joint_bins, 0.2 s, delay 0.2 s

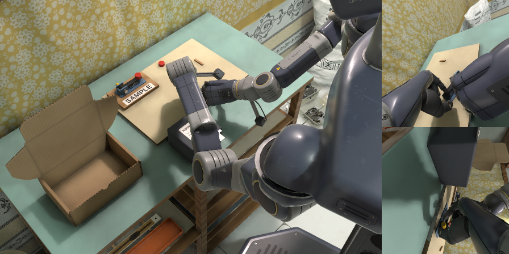R joints 65 62 -132 105 -26 -49 36, 491 -219 31, 62 -48 -62, 62 79 0, 12, tips 15 28 124, 15 66 125, 7 43 74, -10 40 65, -22 40 59. L joints -26 48 -20 49 28 -59 -22, 541 -179 48, 0 -1 -100, -51 86 -1, 10, tips 15 -29 124, 15 -64 126, 6 -43 74, -10 -40 66, -21 -39 60. Torso joints 585. Base. Camera -3 617 1056, 36 -52 -77, -84 -54 -3

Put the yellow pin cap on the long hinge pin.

129 130 128 136 131 122 124 47 128 128 128 128 128 128 128 128 128 128 128 128 129 128 129 129 129 128 137 126 119 132 121 128 131 128 129 124 128 128 128 128 128 128 128 128 128 128 128 128 128 128
